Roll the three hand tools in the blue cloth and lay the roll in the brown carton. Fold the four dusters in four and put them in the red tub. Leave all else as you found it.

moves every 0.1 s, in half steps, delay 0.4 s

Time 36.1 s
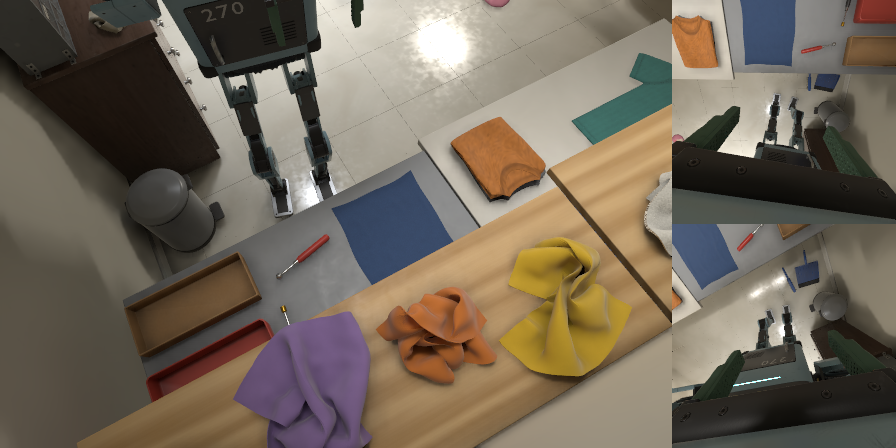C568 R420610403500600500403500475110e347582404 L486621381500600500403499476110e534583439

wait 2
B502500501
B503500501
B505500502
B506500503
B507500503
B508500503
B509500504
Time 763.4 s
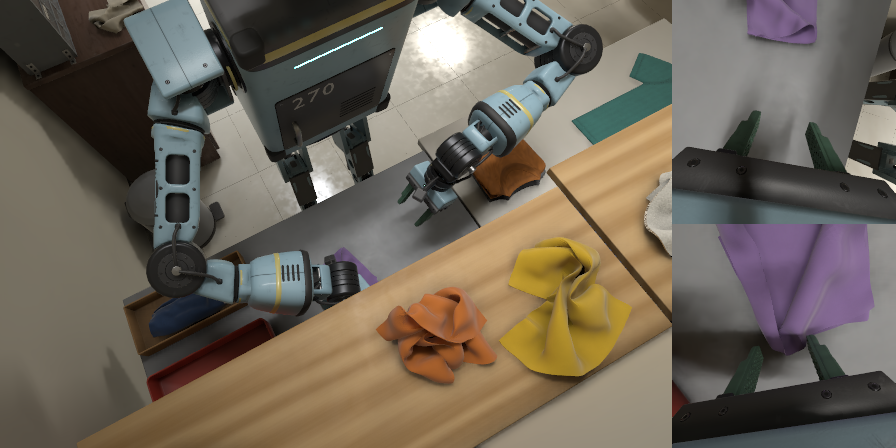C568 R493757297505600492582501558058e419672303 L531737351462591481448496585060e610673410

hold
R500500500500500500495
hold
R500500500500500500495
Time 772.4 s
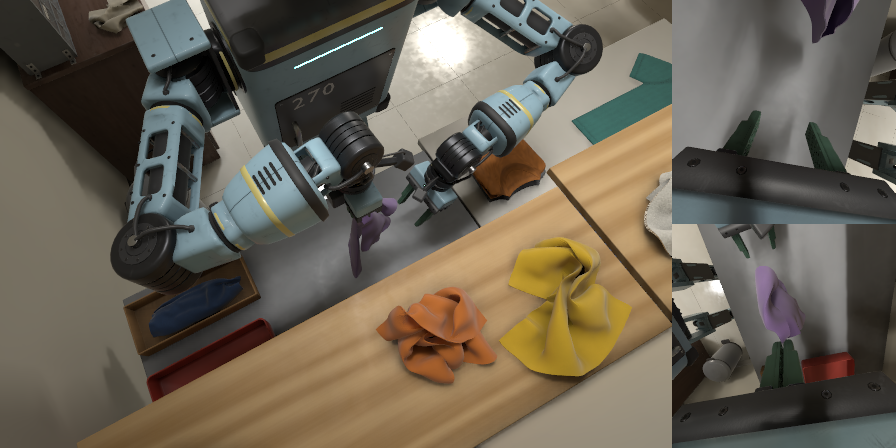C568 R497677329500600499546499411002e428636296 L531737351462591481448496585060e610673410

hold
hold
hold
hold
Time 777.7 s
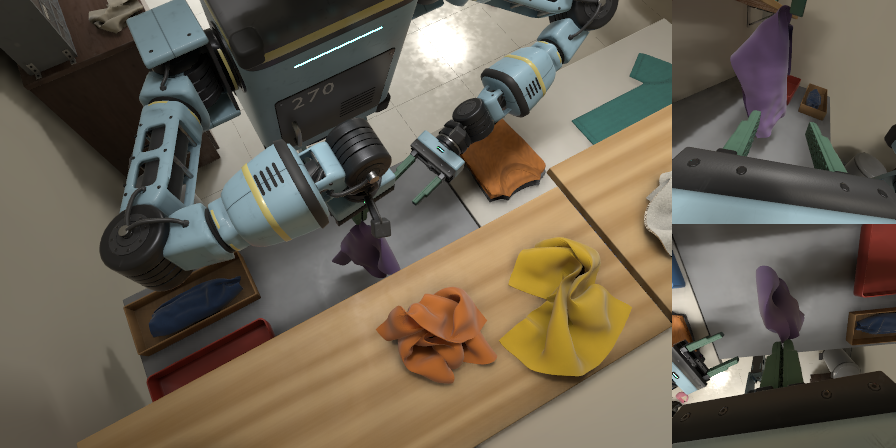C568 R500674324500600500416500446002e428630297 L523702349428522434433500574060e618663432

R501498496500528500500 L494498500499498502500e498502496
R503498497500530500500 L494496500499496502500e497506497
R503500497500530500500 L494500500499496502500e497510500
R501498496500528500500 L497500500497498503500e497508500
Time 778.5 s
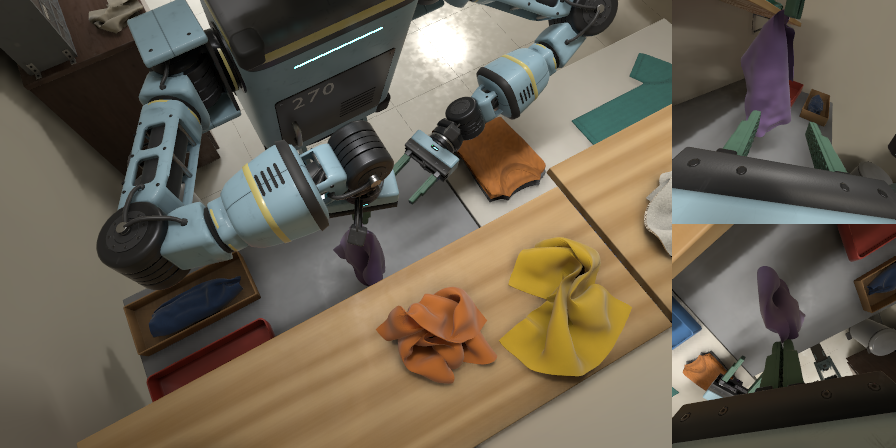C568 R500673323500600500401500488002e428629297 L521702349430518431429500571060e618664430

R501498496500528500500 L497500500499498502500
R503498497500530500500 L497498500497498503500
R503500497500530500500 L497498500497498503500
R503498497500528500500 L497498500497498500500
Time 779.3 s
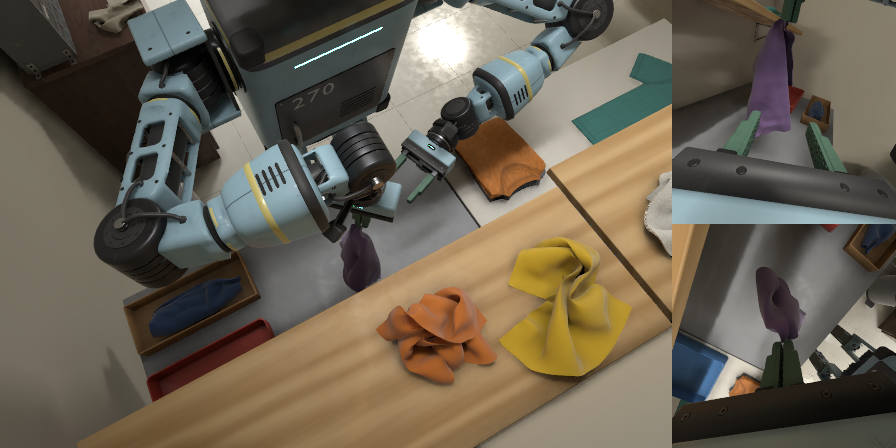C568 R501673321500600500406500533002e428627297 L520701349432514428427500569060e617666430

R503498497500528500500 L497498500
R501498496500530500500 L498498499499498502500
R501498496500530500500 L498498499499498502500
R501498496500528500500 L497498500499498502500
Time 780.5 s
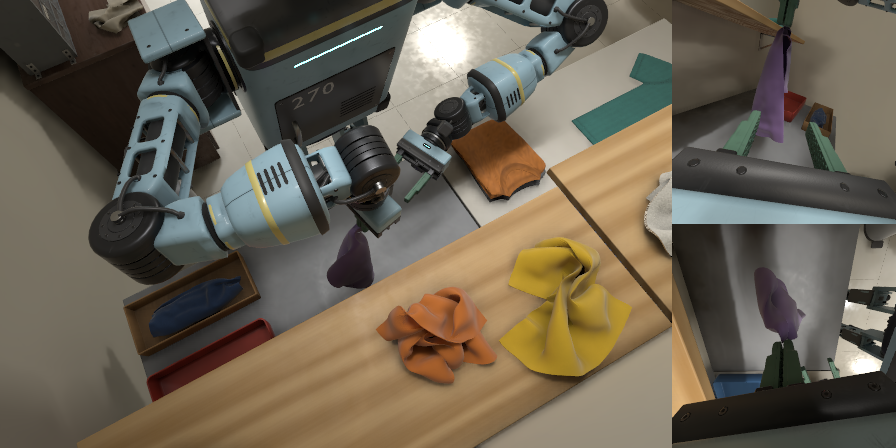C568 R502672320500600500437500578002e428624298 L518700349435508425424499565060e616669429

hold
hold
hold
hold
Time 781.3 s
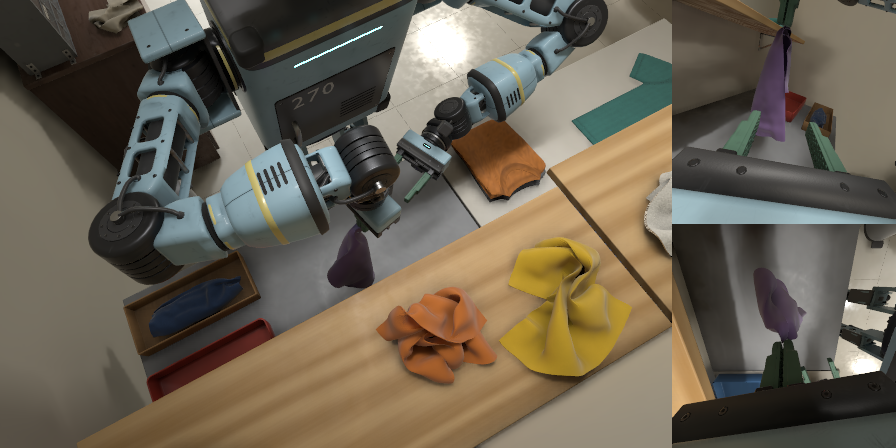C568 R502672320500600500437500577002e428624298 L518700349435508425424499565060e616669429

hold
hold
hold
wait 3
R500498500498498499500 L500500500500500500494
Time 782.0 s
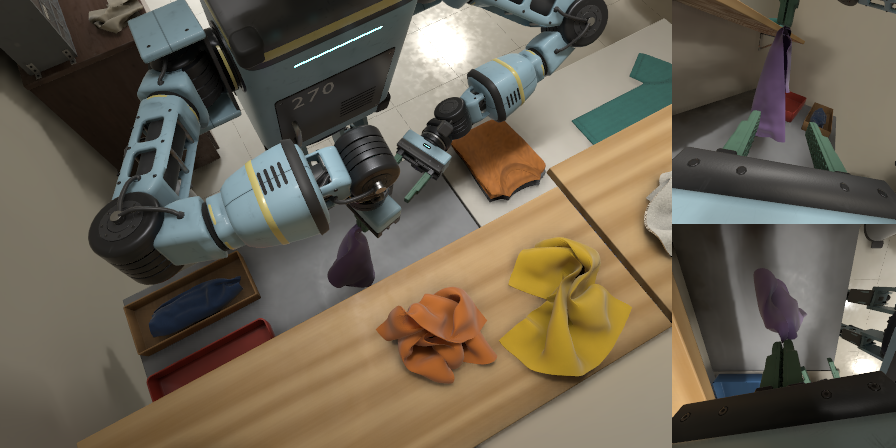C568 R502672320500600500437500577002e428624298 L518700349435508425424499565060e616669429

R499488502497488497500 L501500498496502502500
R497476503496478499500 L504500498493502505494
R495470503494474500500 L507500498494502508494
R496470502494472500500 L507500498491504508494
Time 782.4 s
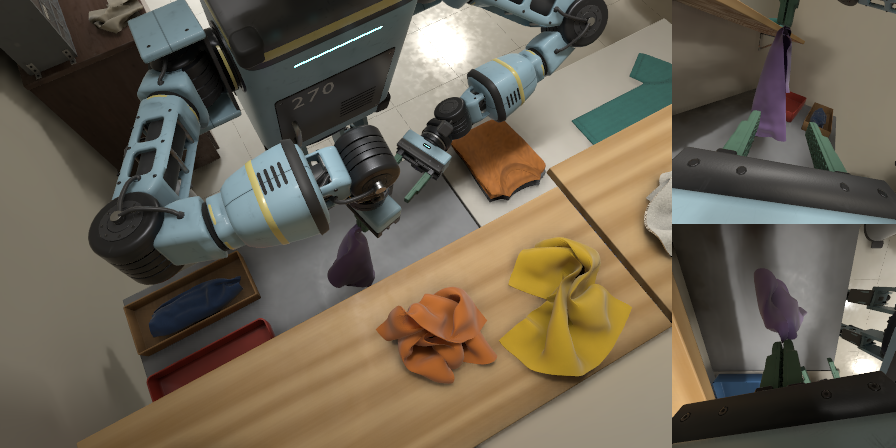C568 R502672320500600500437500577002e428624298 L518700349435508425424499565060e616669429

R496472502496472499500 L504502498491504508500
R497472503493474499500 L503502497494504508500
R497470503493474499500 L503500497494502508500
R496470505494472500500 L503498497491502508500
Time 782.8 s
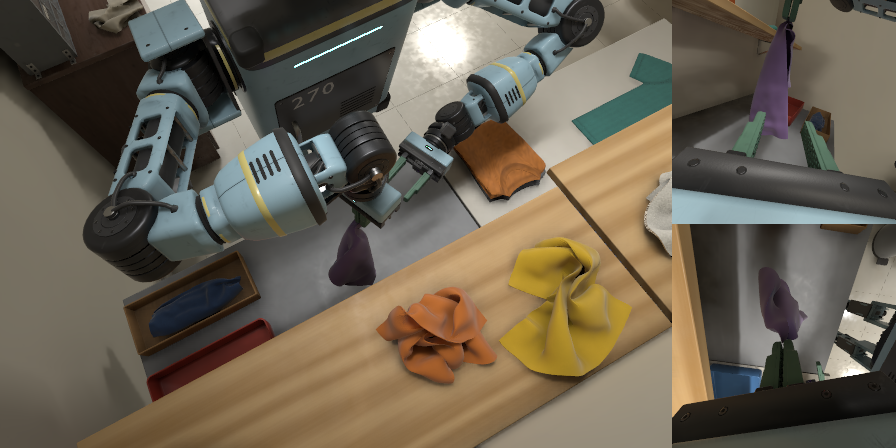C568 R501666320501600496425503566002e427622298 L519700348433502426426499567046e615671431

R495470503496472499500 L503500497491504508500
R496470502494472498500 L504500495492504506500
R496472502493472499500 L503500497492504506500
R497472503493472502500e498478506 L501500496494504508500
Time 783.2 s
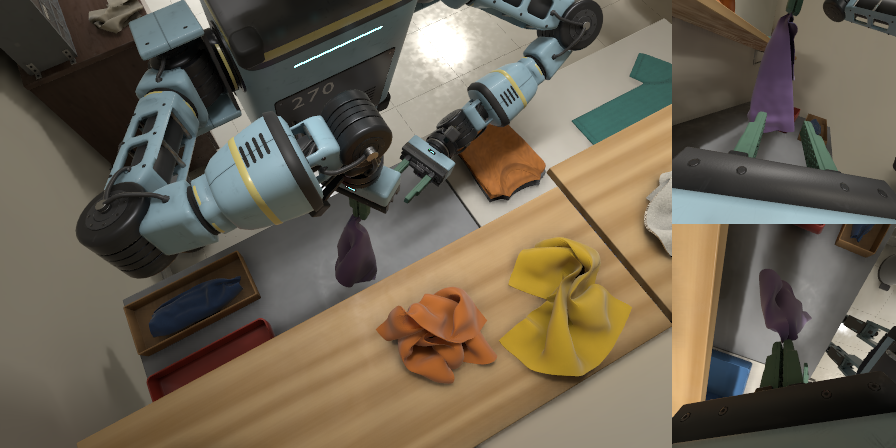C568 R501661321503600492414506551002e427619299 L520700348432495427427499568046e615672430

R497470503493474502500e498480506 L501500496494504508500
R496470502493474502500e496484505 L501500496494504508500
R495470503493472502500e492474509 L501500496494504508500
R495472503493472502500e488464514 L501502496494504508500
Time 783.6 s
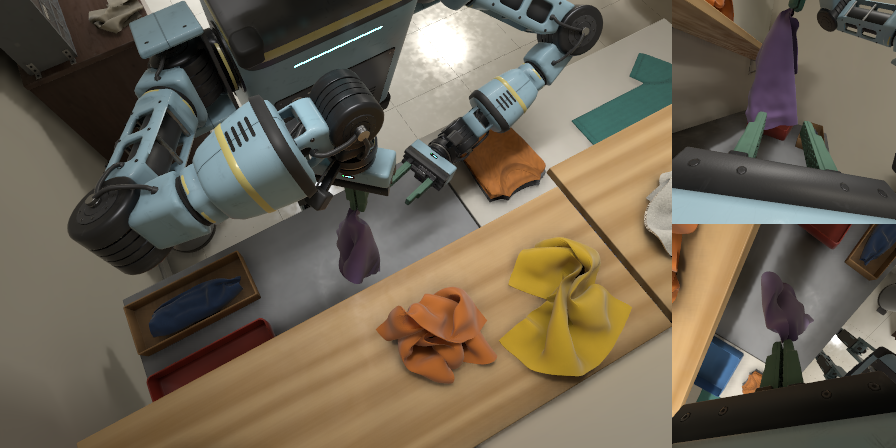C568 R500654321506599488404509528002e426617300 L521700347430485430430500571046e614672427

R497470503492474501500 L500498494492504506500
R497472503493474502500 L498500496494504508500
R496472502492472504500 L498500496494504508500
R496470502493472502500e492480509 L498500496494504508500
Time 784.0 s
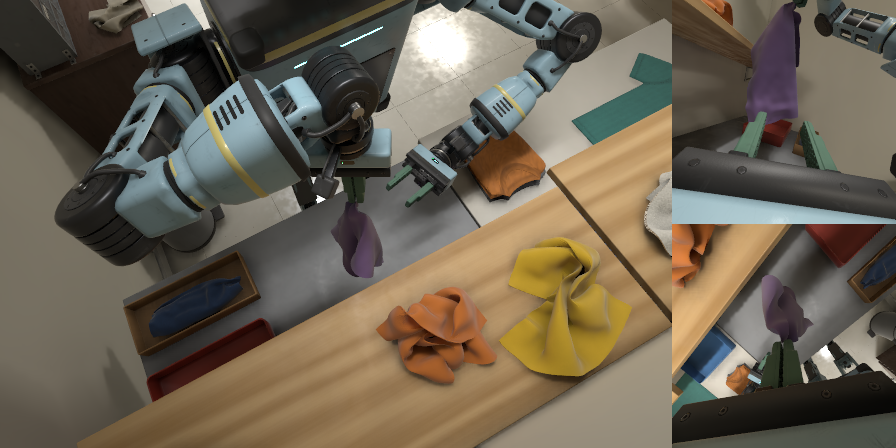C568 R499647322507599484401508507002e425612301 L521700346429478433432499573046e613673423

R497470503493474502500e487468515 L500500494494504508500
R496470502492474504500e493476512 L501500496494504508500
R496470502492474504500e494480510 L500500494492502509500
R497472500492474504500e491480511 L500502494494502508500
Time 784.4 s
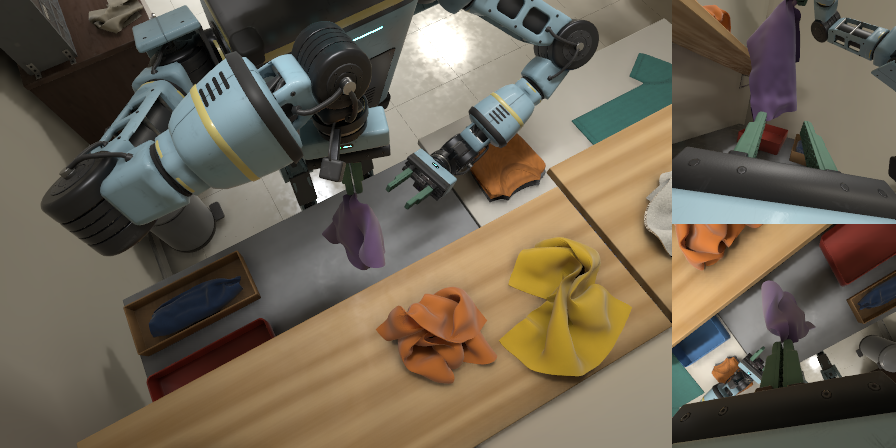C568 R498641323509598481401507488002e424607303 L521700345428471437434499575046e612675420

R496472502491474505500e491472516 L500500494494502508500
R497472503491472505500e494478513 L500500494494502508500
R499472502493472505500e497484510 L497500495494502508500
R497472500493474505500e493480512 L497500495494502508500
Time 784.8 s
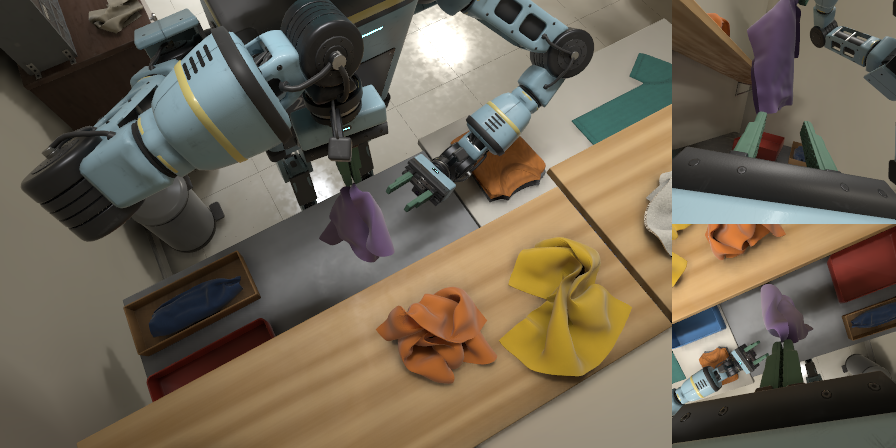C568 R497634323512597477406503466002e422602306 L521700344429463441436499577046e610677417

R497472500491474505500e487476515 L498500493492502509500
R497474500491474505500e490482512 L497500495492504509500
R496470502491474505500 L498498493494502508500
R497474500493476505500 L497502495496502507500
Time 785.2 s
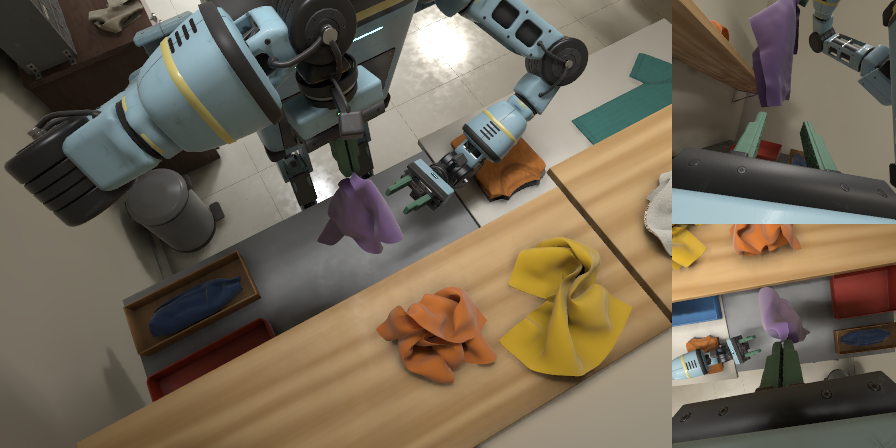C568 R497628323513596474415497447002e421597309 L520700343430456444438500578046e608680414

R500484500495486503500 L498502496496502505500
hold
R500500500500498500500
hold
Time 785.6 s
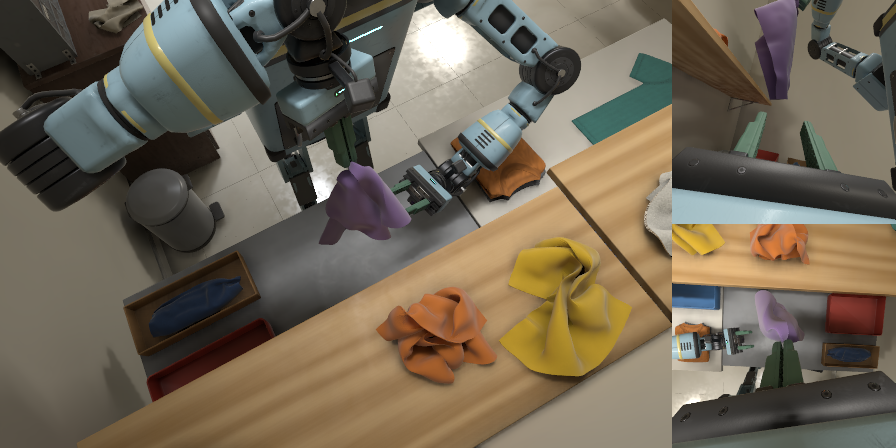C568 R496622324516594470428490431002e419593312 L520700341432448448439500579046e605682410

hold
hold
hold
hold
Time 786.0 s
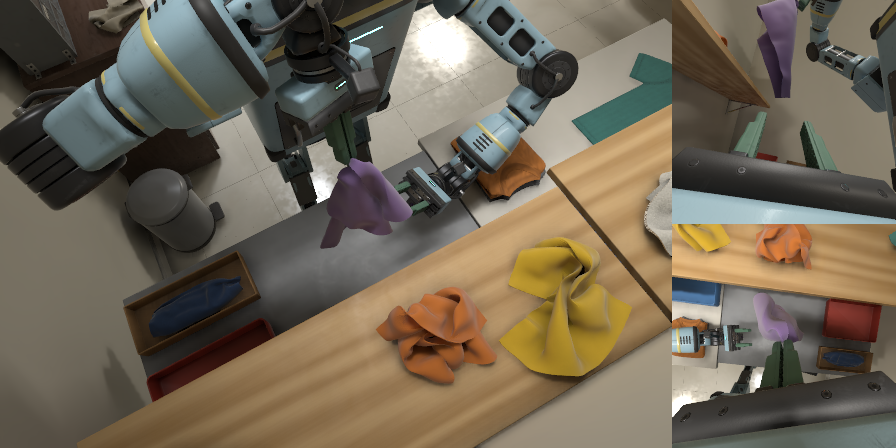C568 R496620324516594469431488428002e419593312 L520700341432447449440500580046e604683409

hold
hold
hold
hold
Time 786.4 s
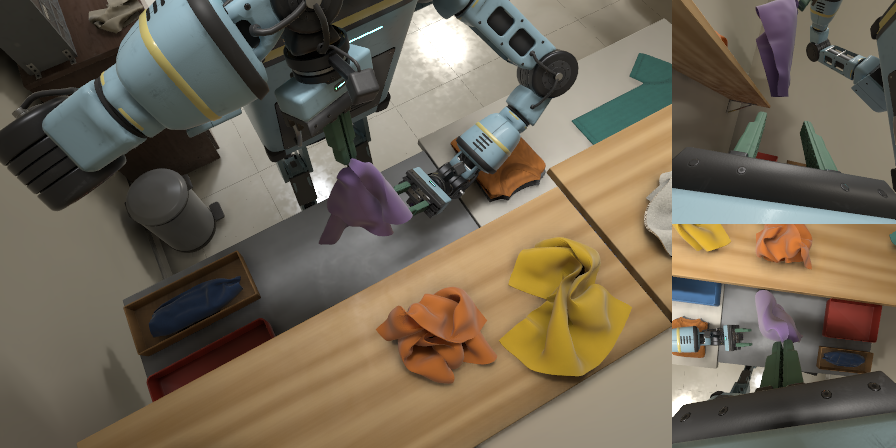C568 R496620324516594469431489428002e419593312 L520700341432447449440500580046e604683409

hold
hold
hold
hold
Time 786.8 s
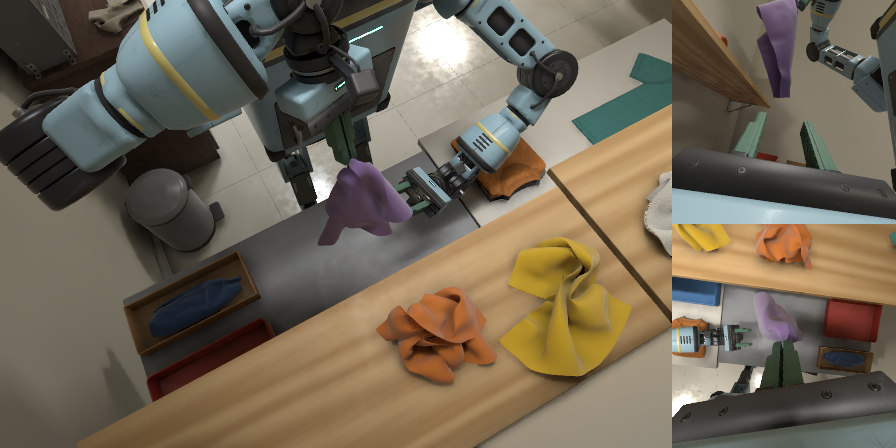C568 R496620323516594470431489428002e419593312 L520700341432447449440500580046e604683409

hold
hold
hold
hold
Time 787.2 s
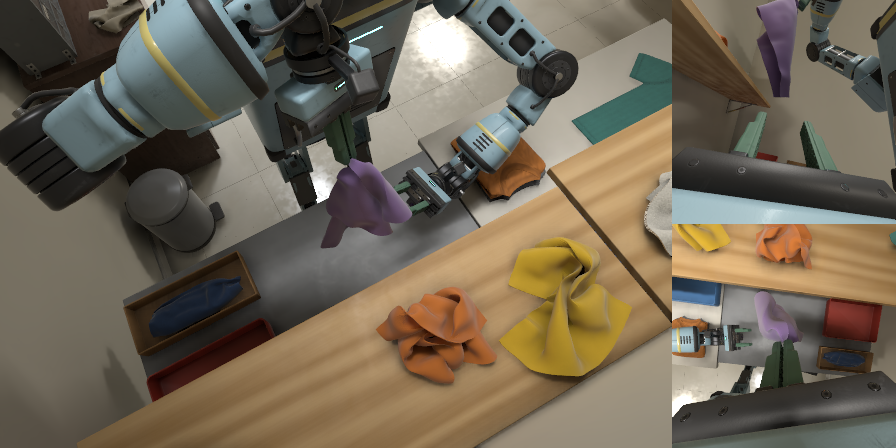C568 R496620323516594470431489428002e419593312 L520700341432447449440500580046e604683409

hold
hold
hold
hold
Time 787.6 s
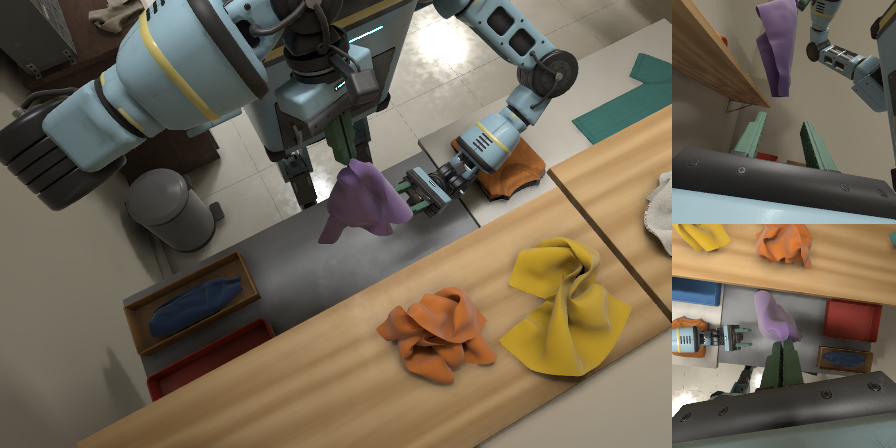C568 R496620323516594469431489428002e419593312 L520700341432447449440500580046e604683409

hold
hold
L498498499502500501505
L495496491498506506500
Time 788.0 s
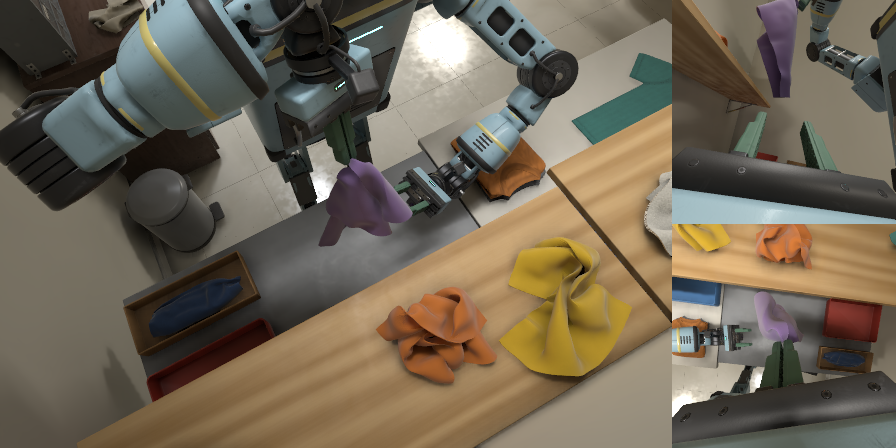C568 R496620323516594469431489428002e419593312 L520700341432447449440500580046e604683409

L490494484493512512500
L485492480490514515500
L485492480490514515500
L487490481491514514500
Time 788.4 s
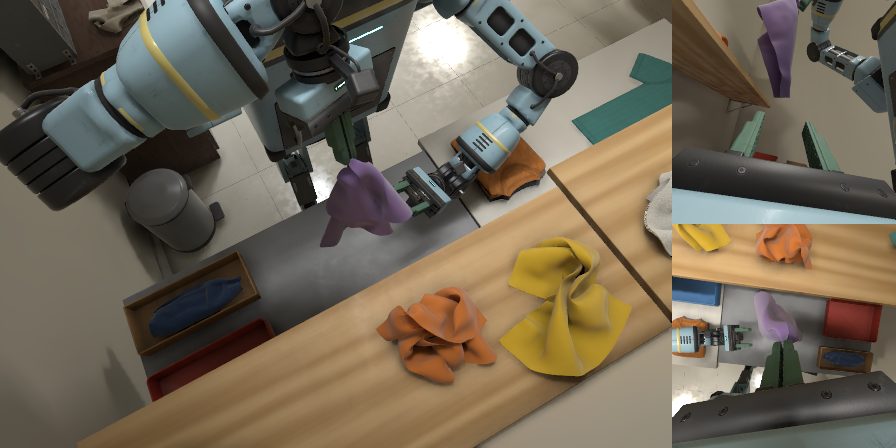C568 R496620324516594469431489428002e419593312 L519700341433446449440499580051e604683409

L486488483491514514500
L484488482493512515500
L484490482494512513500
L484490482494512513500
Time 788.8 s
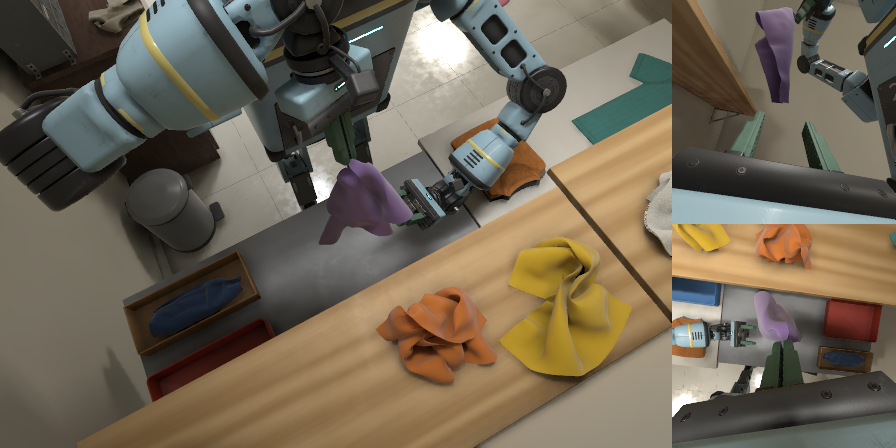C568 R496620323516594470431489428002e419593312 L517699337434437459448499586051e597686402

L484488484495512512500
L484486484495510512500
L483486483495510512500
L482486485495512512500
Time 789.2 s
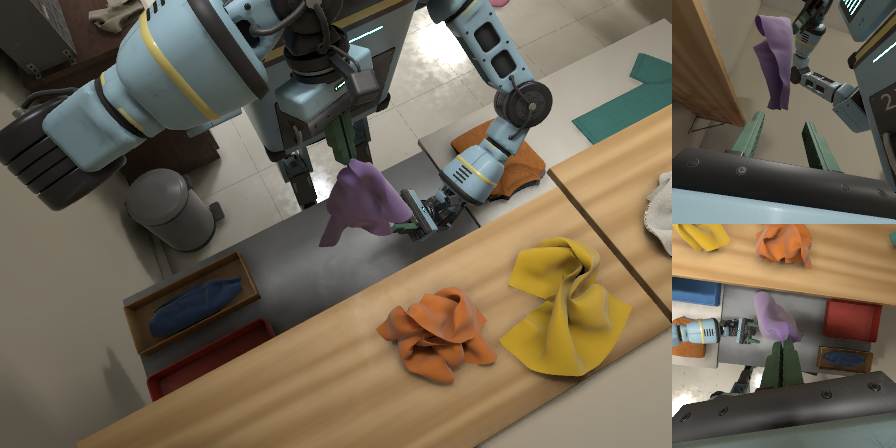C568 R496620323516594469431488428002e419593312 L513696332438427471458500591051e590689394

L483486486495512512500
L491492489
L497498497
hold
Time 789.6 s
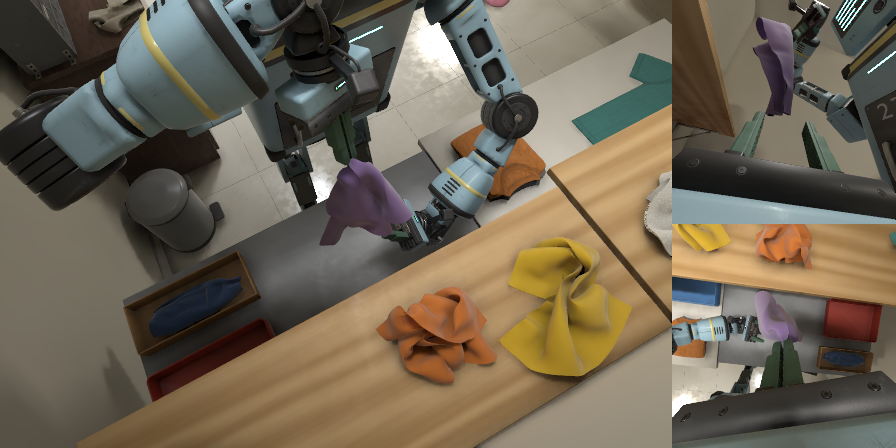C568 R496620324516594469431488428002e419593312 L509693329442421479467500594051e582691389

hold
hold
hold
hold
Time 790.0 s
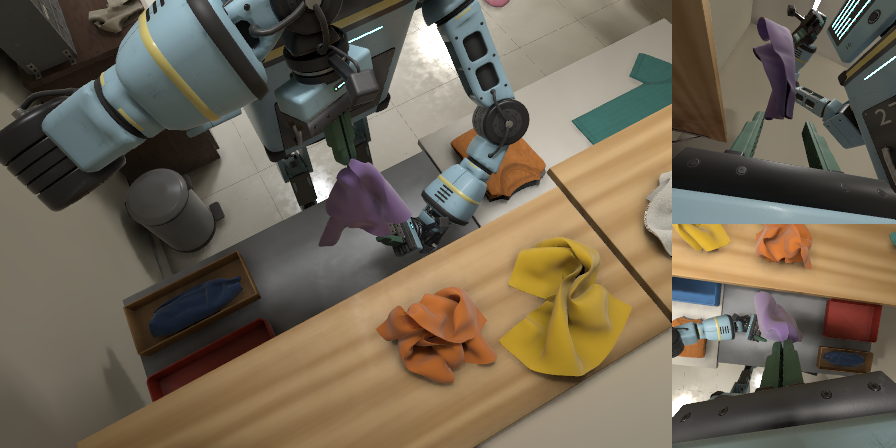C568 R496620323516594470431489428002e419593312 L508691327445418483471500596051e578692385

hold
hold
hold
hold
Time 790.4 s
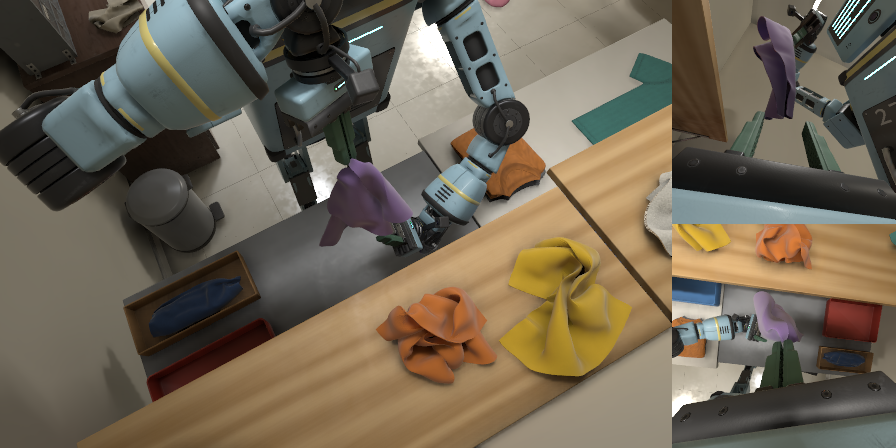C568 R496620323516594470431489428002e419593312 L508691327445418483470500596051e578692385

hold
hold
L496492499
L490486497
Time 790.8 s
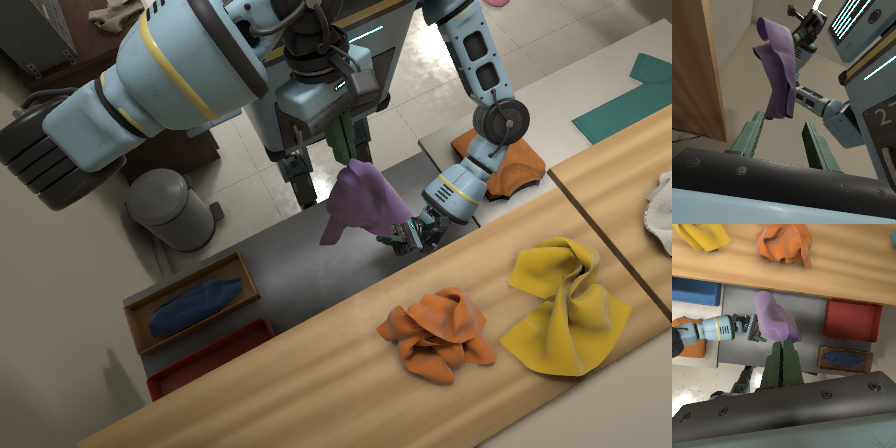C568 R496620323516594470431489428002e419593312 L508691327445418483470500596051e578692385

L488482495
L488482498
L488482498e502490491
L490484497e501490490
L488484498e501494493
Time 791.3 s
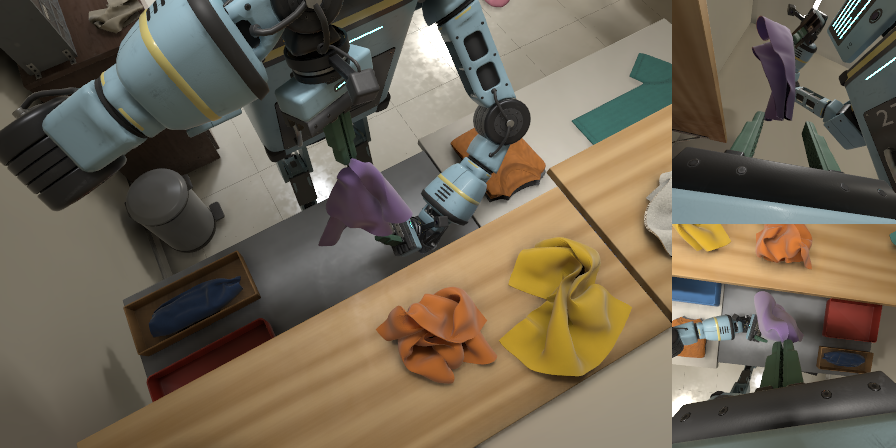C568 R496620324516594469431489428002e419593312 L507690327445418483470500596051e578691385

L488484498
L490482497
L488484498
L493490499
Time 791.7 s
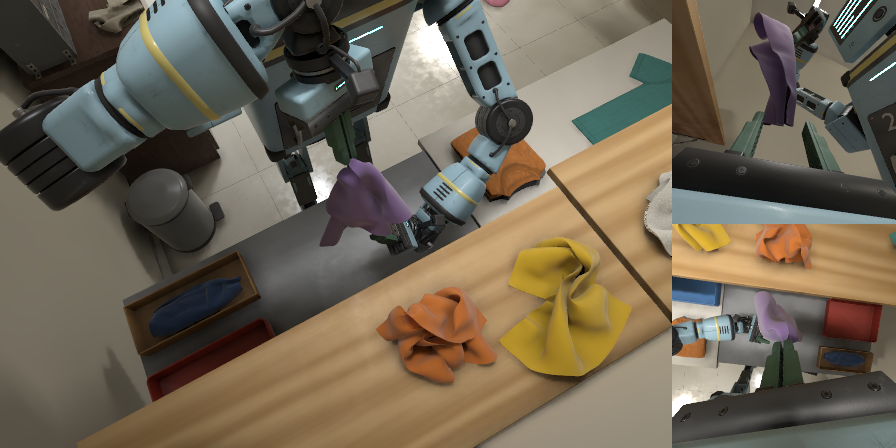C568 R496620324516594469431489428002e419593312 L504686326445418483470500596051e578689384

hold
hold
hold
L500500500500500500495
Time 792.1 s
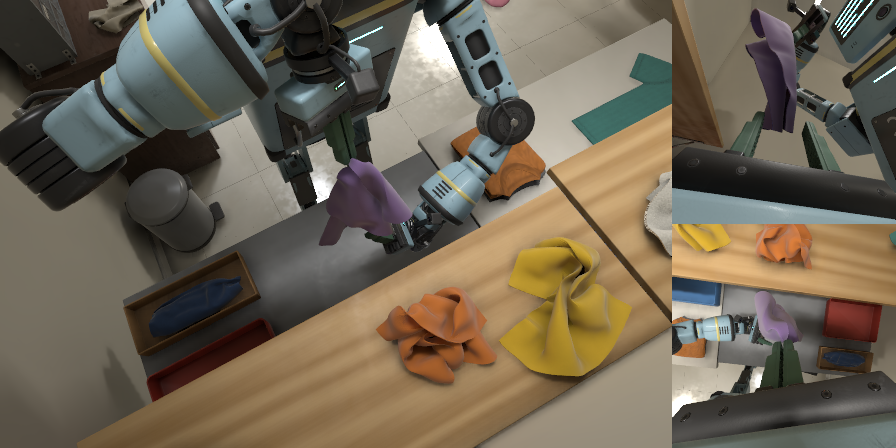C568 R496620324516594469431489428002e419593312 L502683326445418483470500596051e579688383

hold
L500500500500500500495
hold
L500500500500500500495
hold
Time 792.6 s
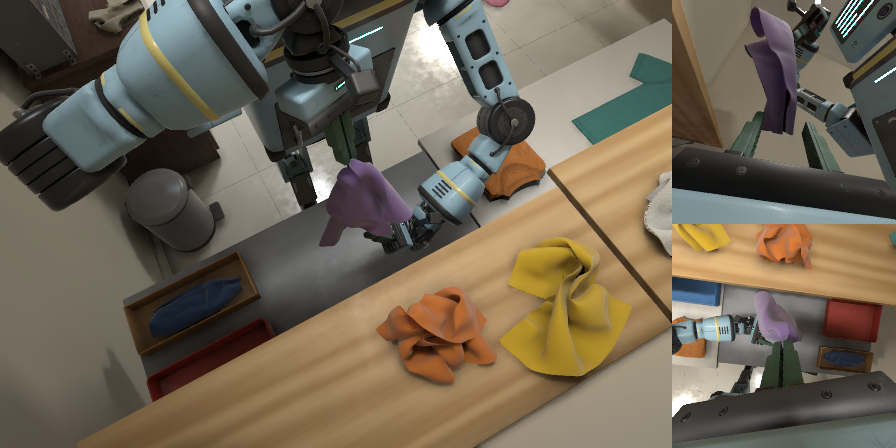C568 R496620323516594469431489428002e419593312 L501682326445418483470500596051e579688383

L500500500500500500495
hold
L500500500500500500495
hold
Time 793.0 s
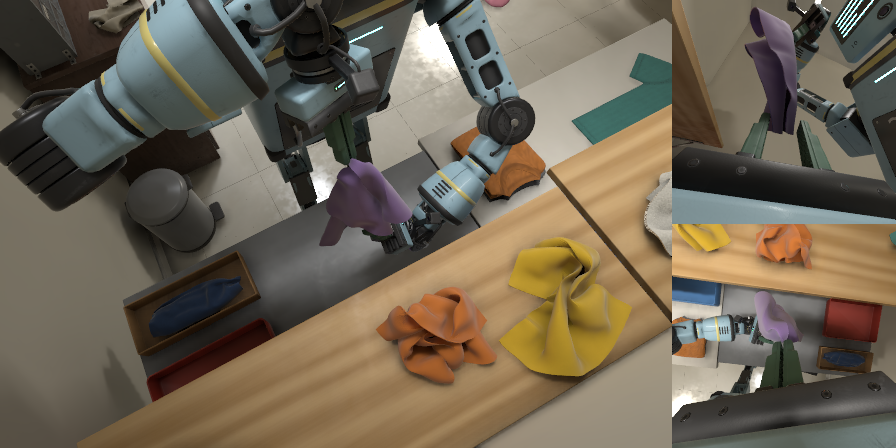C568 R496620323516594470431489428002e419593312 L501682326445418483470500596037e579688383

L500500500500500500495
hold
L500500500500500500495
hold
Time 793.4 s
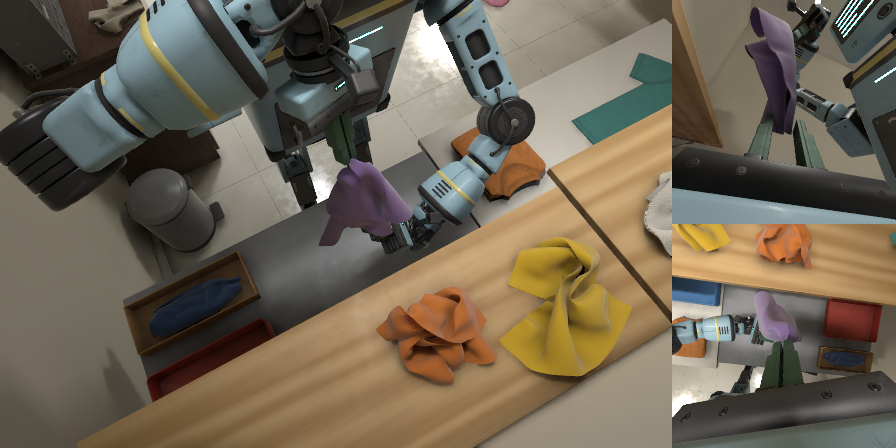C568 R496620323516594470431489428002e419593312 L501682326445418483470500596027e579688383

L500500500500500500495
hold
L500500500500500500497
hold
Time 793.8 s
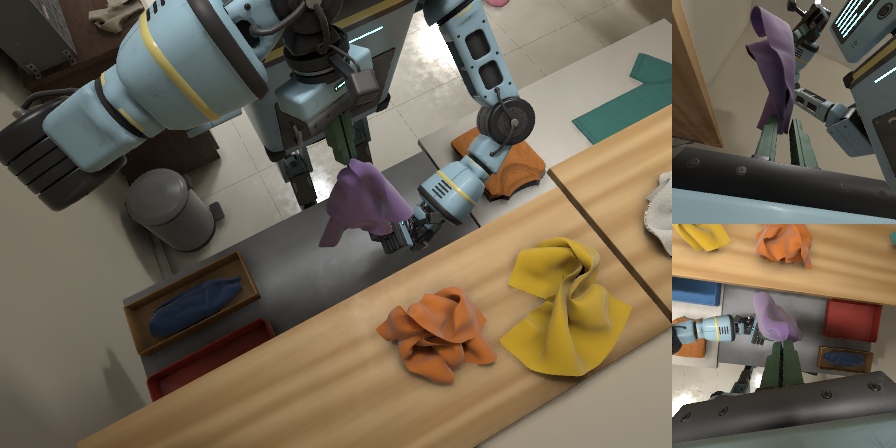C568 R496620323516594469431489428002e419593312 L501682326445418483470500596017e579688383

L500500500500500500497
hold
hold
hold
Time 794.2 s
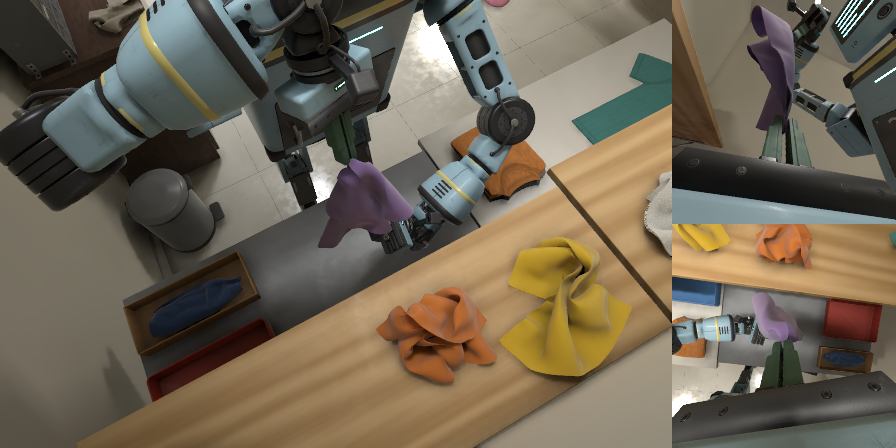C568 R496620323516594469431489428002e419593312 L501682326445418483470500596007e579688383

hold
hold
hold
hold
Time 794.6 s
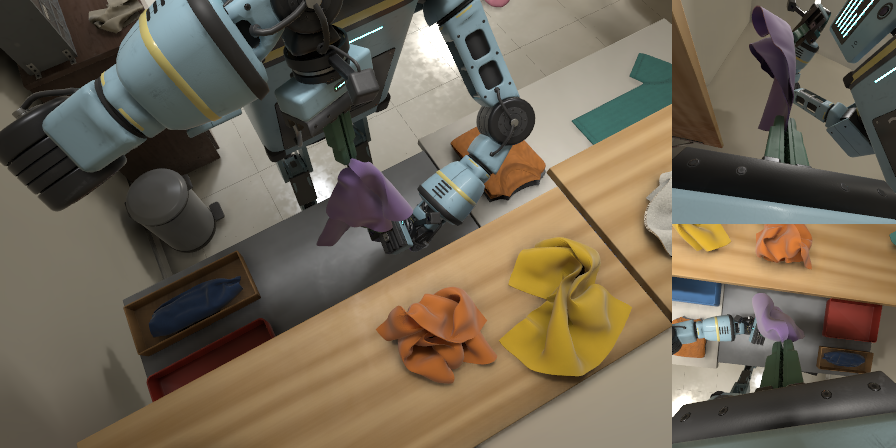C568 R496620323516594469431489428002e419593312 L501682326445418483470500596003e579688383

hold
hold
hold
hold
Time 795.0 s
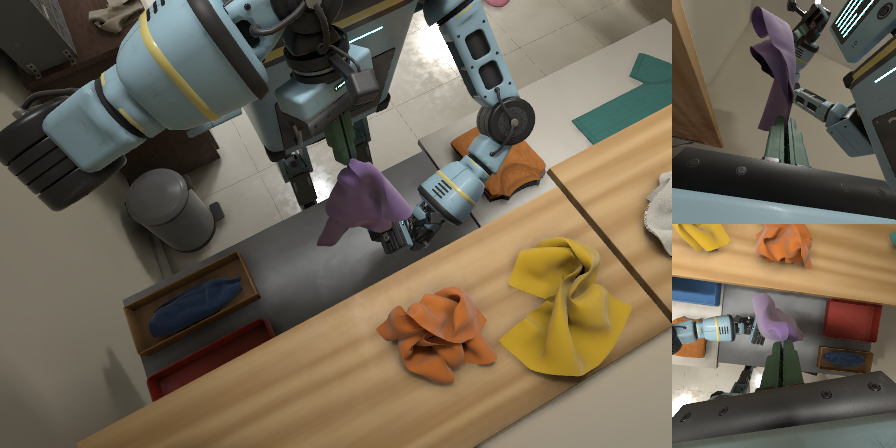C568 R496620323516594469431489428002e419593312 L501682326445418483470500596003e579688383

hold
hold
hold
hold
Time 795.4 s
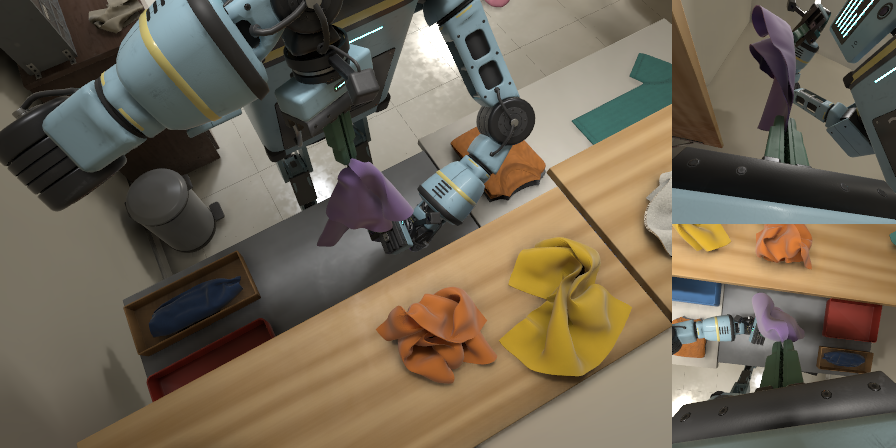C568 R496620323516594469431489428002e419593312 L501682326445418483470500596003e579688383

R488504495502492501500 L506498502503500490500
R476508491504482501500 L512496507508498478500
R471512488504480501500 L515496507509496474500
R471516488504480501500 L514496509510498472500
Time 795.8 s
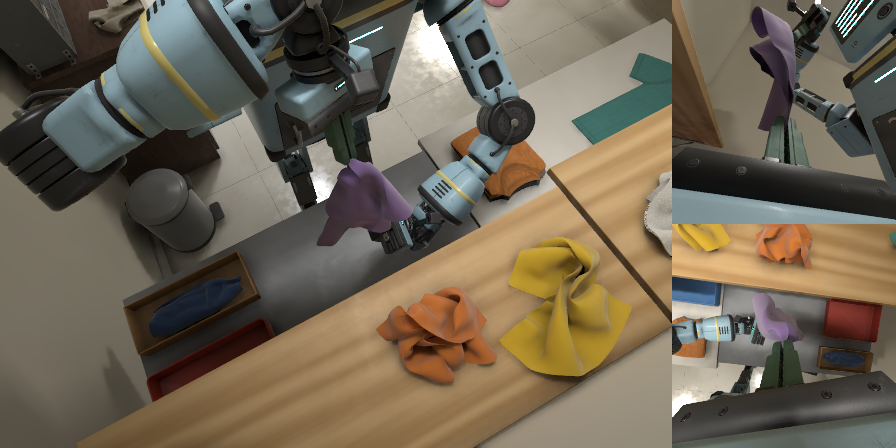C568 R496620323516594469431489428002e419593312 L501682326445418483470500596003e579688383

R471518488504480501500 L514496509509498471500e552450515
R471520488504480501500 L515496507508498472500e550448516
R472522487504480501500 L515494507509498474500e546450517
R473524488504480501500 L514494509509498474500
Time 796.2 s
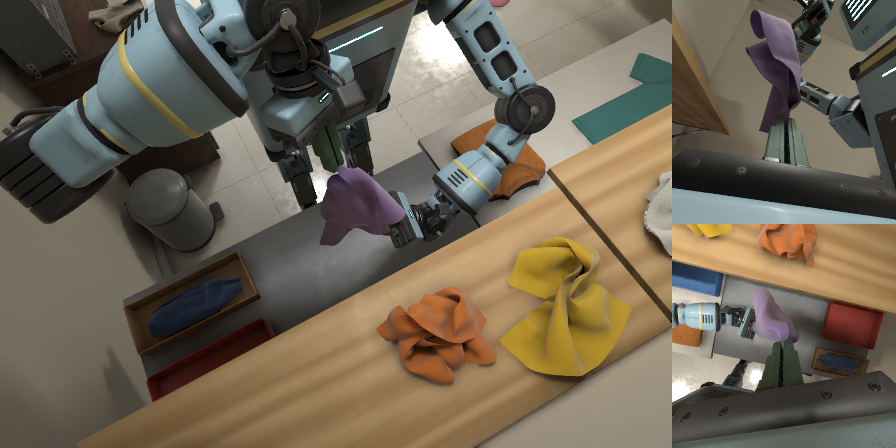C568 R491622322519595473439490421002e414597310 L503681327435427478469499595003e587683386

R473524488506480500500 L514492509509498474500
R472528487506480500500 L512494507509498474500
R469530487504480495500 L512494507510498472500
R468534486504480493500 L512492507510498472500
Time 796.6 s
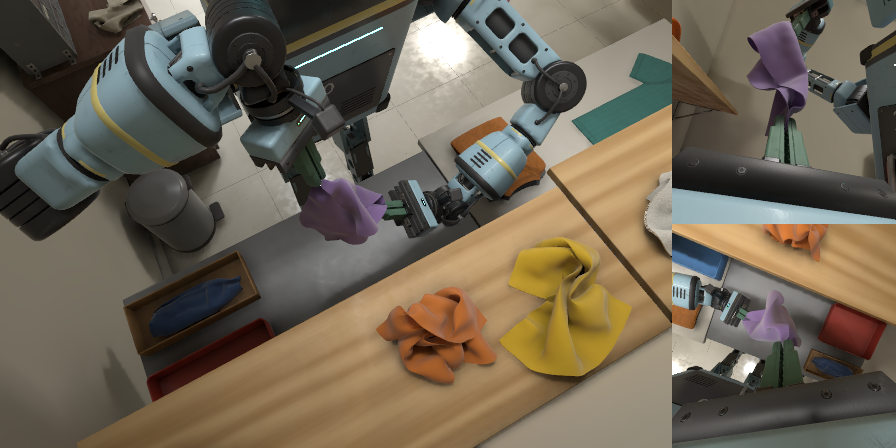C568 R484627319522596481454493412002e405604308 L507680329421446472467499594003e598673390

R466538485505478494500 L512490507509498474500
R466542485505478494500e439544517 L512490507509496474500
R469546484505480491500 L511490509512496473500
R470550486505480491500 L511490509512498473500
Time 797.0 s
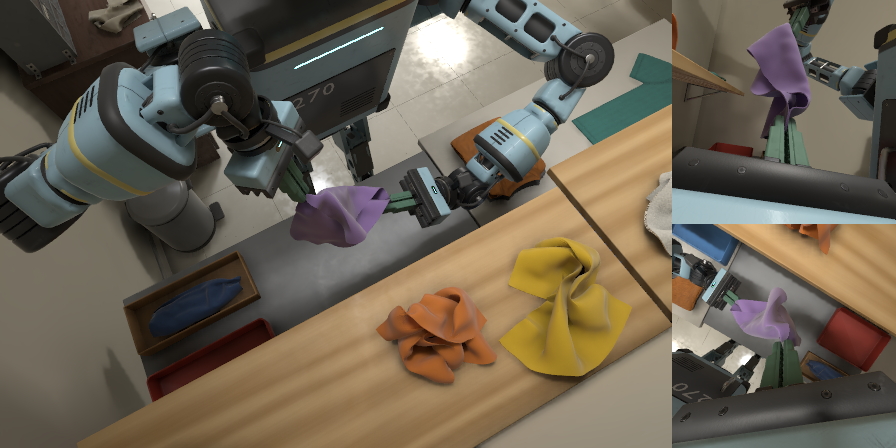C568 R478633316527595488468497405002e396612307 L510678331412466467465499594003e606662395

R475552489505480494500 L511492509509498474500
R481550492504480493500 L512490507509498474500
R488548495505480491500 L514488509512498473500
R494548500503480490500 L514488509512498473500e498420509
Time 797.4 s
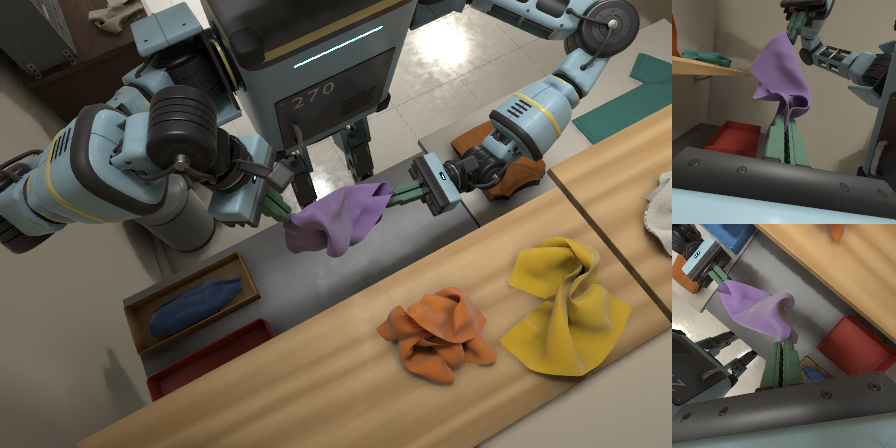C568 R472642313533594495482501402002e383623310 L512676332409484463462499593003e612649400

R500550503502482488500 L514490509512498473500
R505552504503482487500 L512490510512500473500
R506552505503482487500 L514488509512500473500
R506554505503482487500 L515488510512498473500
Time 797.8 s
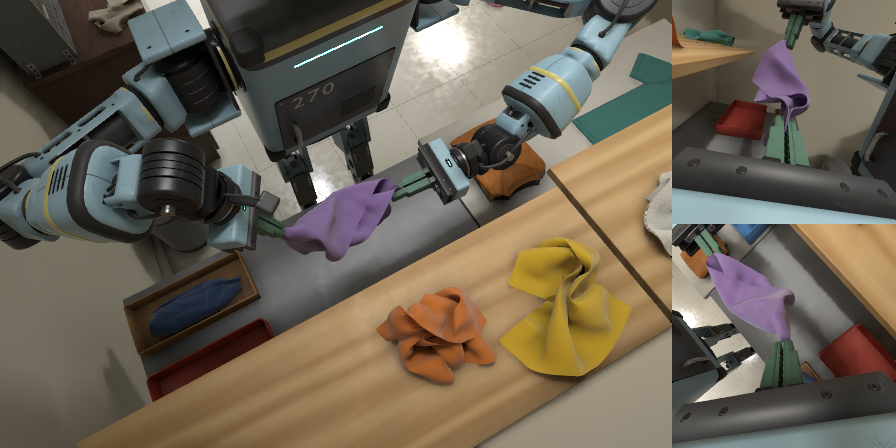C568 R467654311540591506499506400002e374631315 L515674335409509460460499592003e614636404

R506554505502482486500 L515488510512498473500
R505552507500482487500 L512490507512498473500
R506552508502484488500 L509490508511498475500
R509552508503484487500 L508492506511498475500e448422503
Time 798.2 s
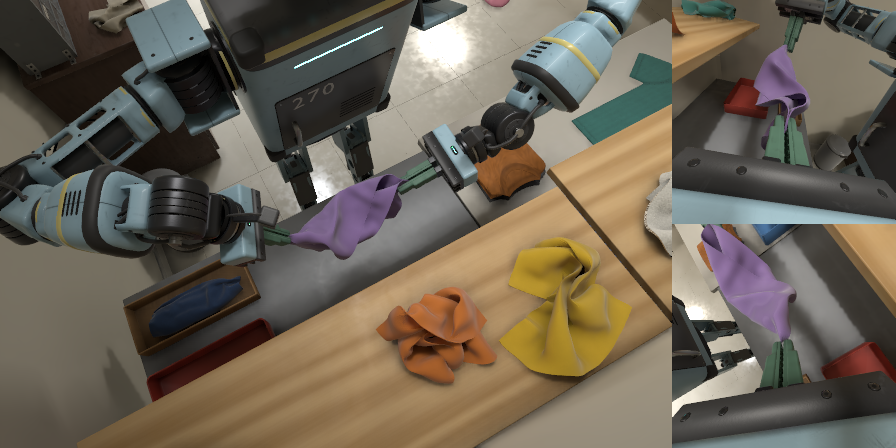C568 R468664312546588512512508401002e369637319 L517672337412528461459499591003e611617406

R512550507500486487500 L506494505512498476500e445430501
R515548507499488489500 L505494504512498476500e442434501
R519546511499490489500 L505494504512498476500e446446502
R525544513499490489500 L506492502511498478500e451452506
